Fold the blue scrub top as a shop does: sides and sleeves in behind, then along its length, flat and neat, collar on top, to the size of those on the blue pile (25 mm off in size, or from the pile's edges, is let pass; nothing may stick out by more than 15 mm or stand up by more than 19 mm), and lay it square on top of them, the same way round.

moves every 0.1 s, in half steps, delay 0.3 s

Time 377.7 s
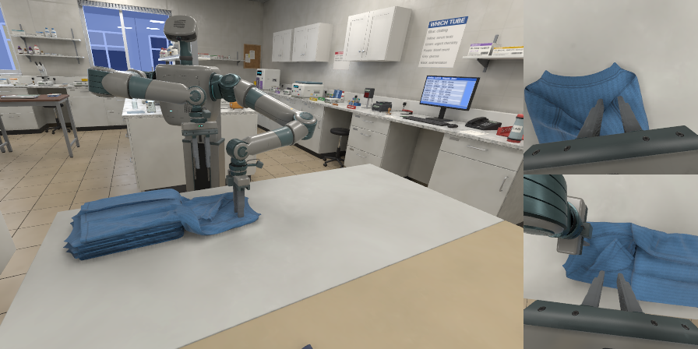C523 R446595484507598484409500458030e357518498 L484639471502600496541495409034e548557525

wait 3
L499500502
L499502502
L499504502
L499504502
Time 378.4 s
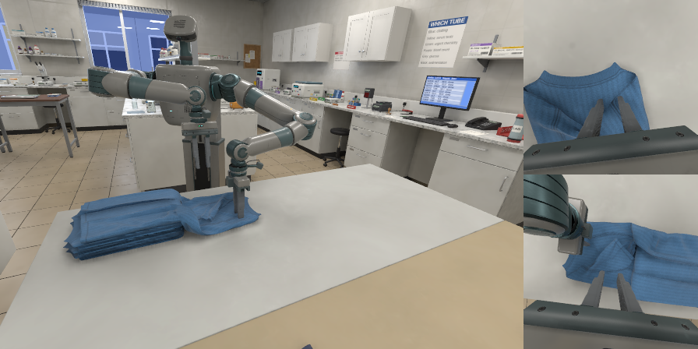C523 R446595484507598484409500458030e357518498 L484639471502600496541495409034e548557525

hold
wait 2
L499502502502500501500
L499502502503500502500
L499502502505500503500
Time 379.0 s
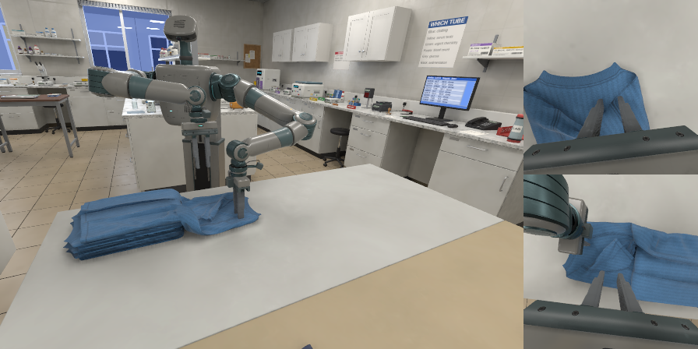C523 R446594485507598484409500458030e357518498 L484640471502600496541495409034e548557525

hold
hold
L499500502
hold
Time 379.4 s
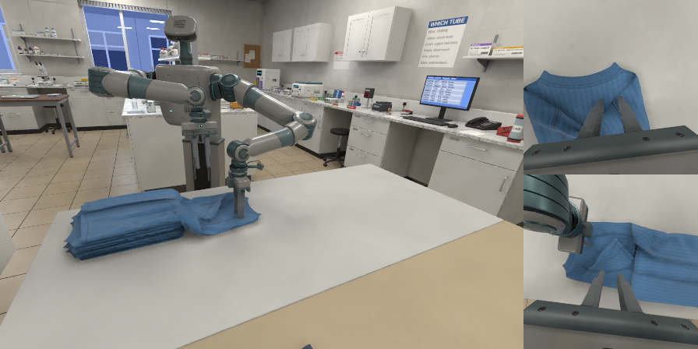C523 R446595485507598484409500458030e357518498 L484640471501600498541498409034e548557525

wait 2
L501502498502500501522
L506502487
L507500483
L506500487
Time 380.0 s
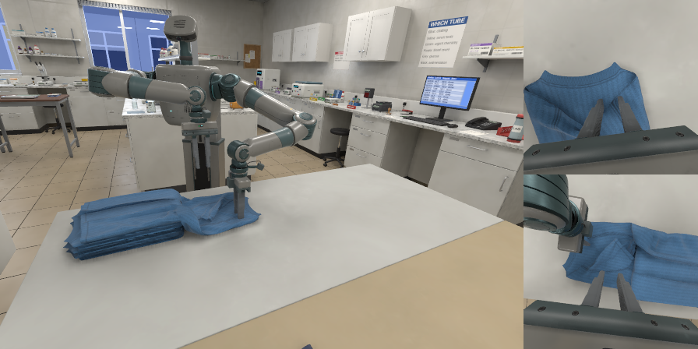C523 R446594485507598484409500458030e357518498 L484640471501600499541498409051e548557525

hold
hold
hold
R498498503500500500520 L499490502501500498497
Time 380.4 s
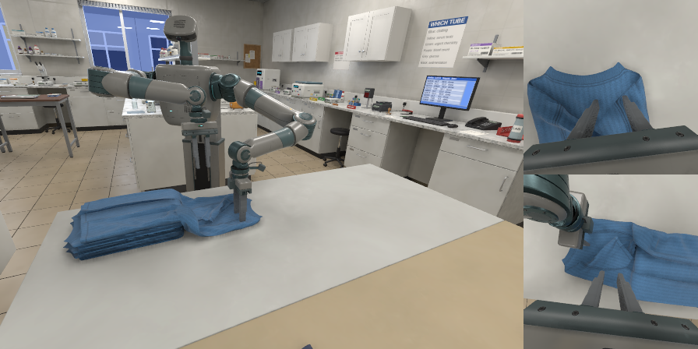C523 R446595484507598484409500458030e357518498 L485640469500600499541499409055e547557525

R499500502 L499478502501502498500
R499502502 L499464502501504498497
R498502503 L499456502500506500497
R498502503 L497452501500510500500
